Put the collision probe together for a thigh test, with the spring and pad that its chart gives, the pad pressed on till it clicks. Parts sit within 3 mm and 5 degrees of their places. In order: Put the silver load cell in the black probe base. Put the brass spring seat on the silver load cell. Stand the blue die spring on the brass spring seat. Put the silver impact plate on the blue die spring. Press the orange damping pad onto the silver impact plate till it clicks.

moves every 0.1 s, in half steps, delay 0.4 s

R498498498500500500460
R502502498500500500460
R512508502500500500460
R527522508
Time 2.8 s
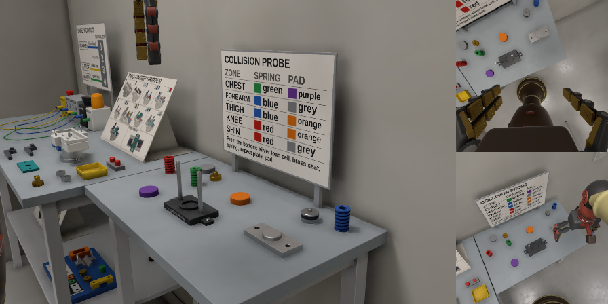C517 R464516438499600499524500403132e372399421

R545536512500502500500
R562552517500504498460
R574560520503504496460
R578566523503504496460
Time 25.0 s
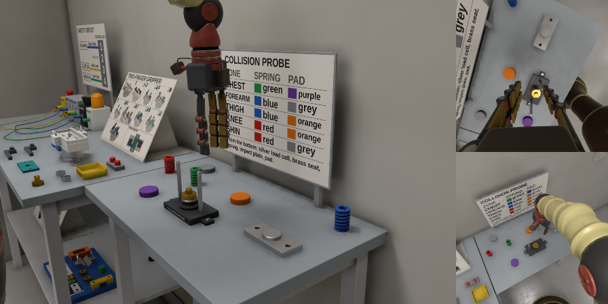C517 R494564471502600499453500412050e415429442

R604524464501492496500
R606526464499492496500
R606526466499492494500
R604528466499494494500
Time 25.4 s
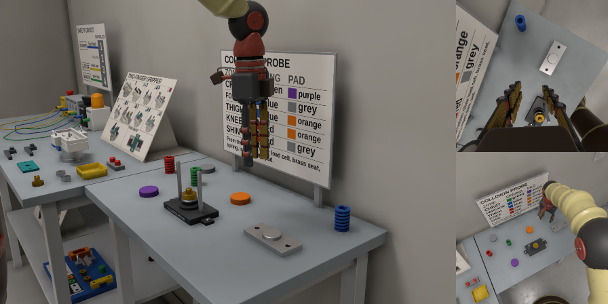C517 R519570463503600499458500409050e429442440

R599530467499494496500
R591532468501494496500
R572534476501494496500
R551534481501494496500
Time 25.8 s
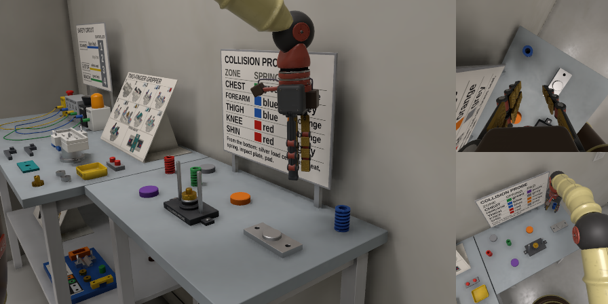C517 R539576457504600498463500407050e442460438

R526530489
R507520495
R498508500
hold
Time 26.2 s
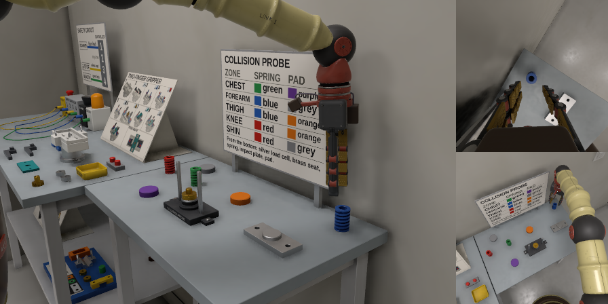C517 R556583452505600498467500406050e452482435

hold
hold
R494510499
R494522499
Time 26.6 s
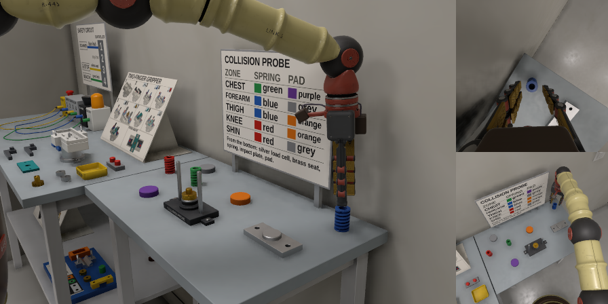C517 R557586451506600498467500405050e453486435

R496540497
R500546498
R498542498
R496524497500500498500
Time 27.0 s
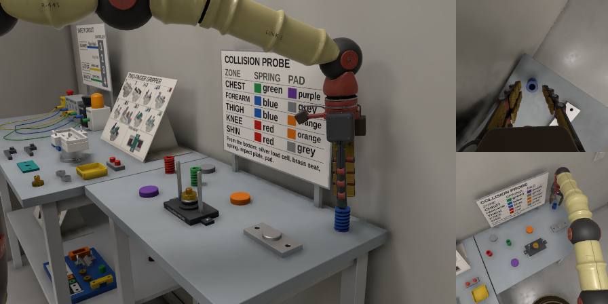C517 R557590451506600498467500405050e453487435

hold
R492498497
hold
R496498497500500500460
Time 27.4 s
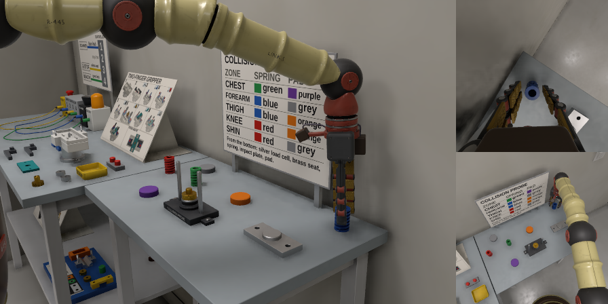C517 R558598451506600498467500405050e454494435

R496496499500500500460
R494496499500500500460
hold
R494494497500500500460
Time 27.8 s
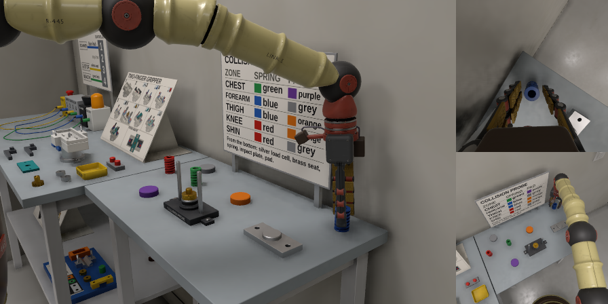C517 R558598451506600498467500405050e454495435

R494496497500500500460
hold
hold
hold
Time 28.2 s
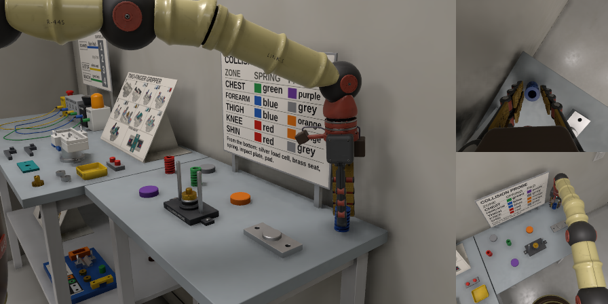C517 R558598451506600498467500405032e454495435

hold
hold
hold
R494484499
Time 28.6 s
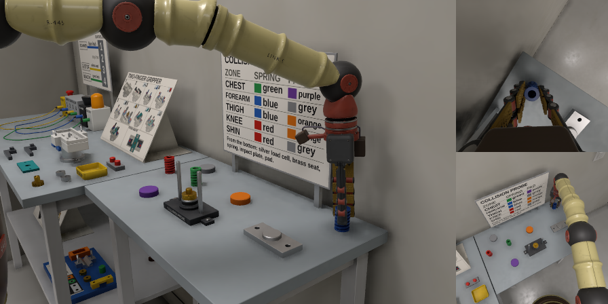C517 R558598451506600498467500405030e454495435

R490468499
R479442503500504498500
R460424509500508498500
R439422516500508500500
R420430521500508502500
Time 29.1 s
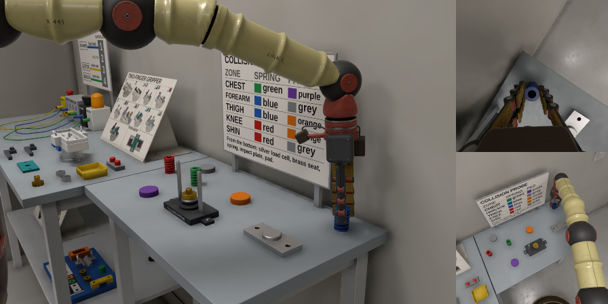C517 R557596451506600498467500405030e454492435

R408444526500510502500
R401452529500510502500
R395458530499510504500
R393458530499510504500
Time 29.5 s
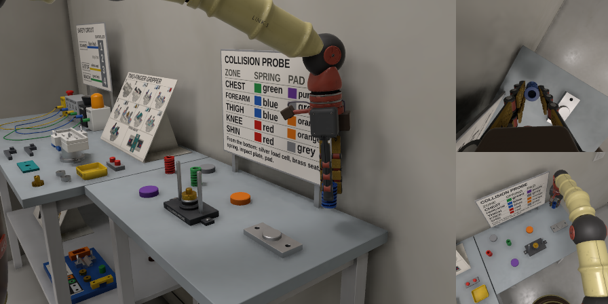C517 R546582455507600498462501407030e446467437

R393458530500510502500
R393458530502512502500
R393458530502512502500
R395458530499510504500
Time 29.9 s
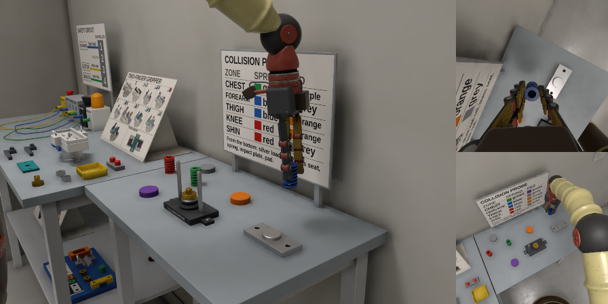C517 R525573461507600497455500410030e433447440

R395460530499510504500
R395462532500510502500
R393480530502510502500
R395500530502510502500
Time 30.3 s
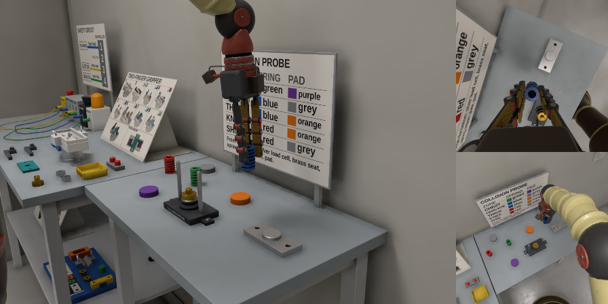C517 R502565468507600497448501414030e418431442

R416536523499510504500
R443568516500510502500
R471580508502508502500
R490568503502506500500
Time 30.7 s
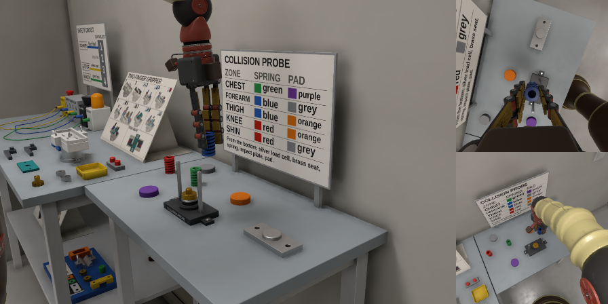C517 R480561475507600496442501418030e403422444

R498544498
R497524495500502500500
R496508497
hold
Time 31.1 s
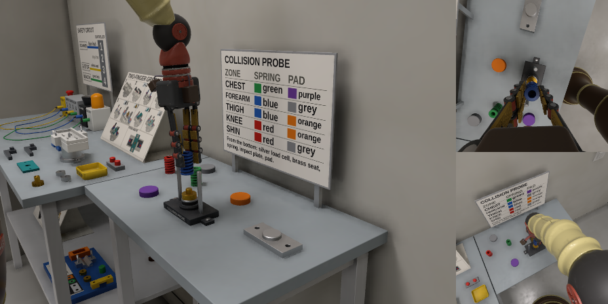C517 R473576478505600496437500422030e407427448

R498498498
hold
hold
hold
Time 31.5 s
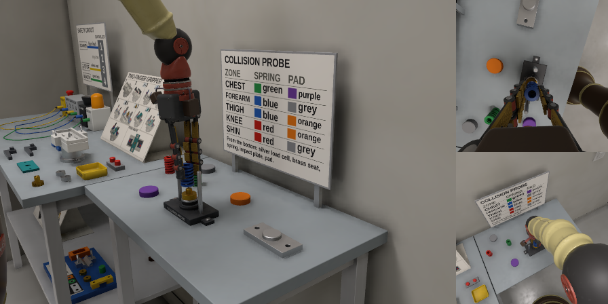C517 R472580477505600495437500423030e408429449

R502498498
R505502497
R505502497
R501502496
R498504498
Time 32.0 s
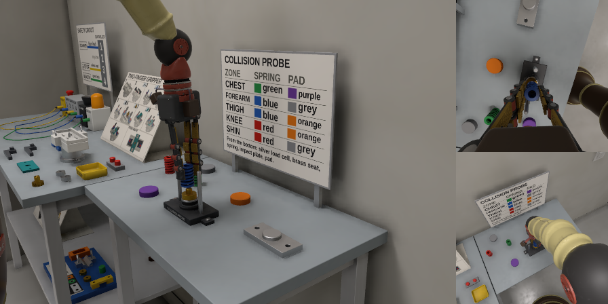C517 R472580477505600495437500423030e409430449

R496506497
R498508498
R498510498
R500510498
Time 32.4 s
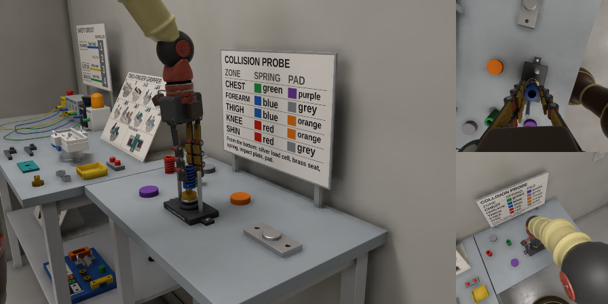C517 R473582477505600495437500423030e410431450

R500508498
hold
hold
R498500498500500500515
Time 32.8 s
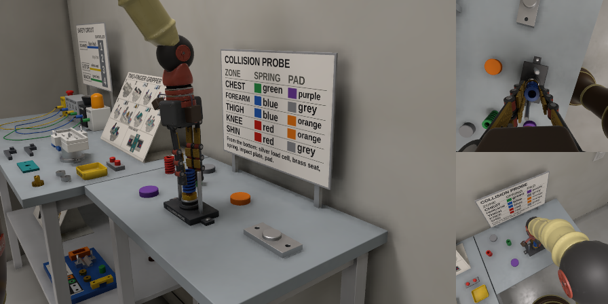C517 R473585477505600495437499423030e411433450

hold
hold
hold
Re515494508
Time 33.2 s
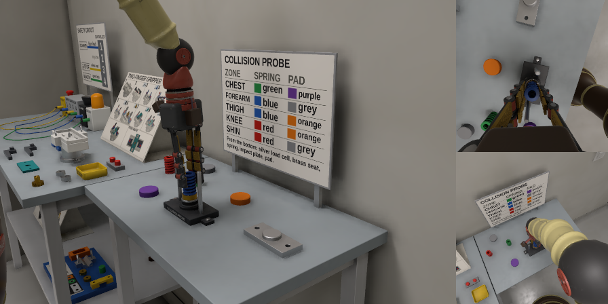C517 R473585477505600495437500422030e411433450

hold
hold
Re510500503
hold
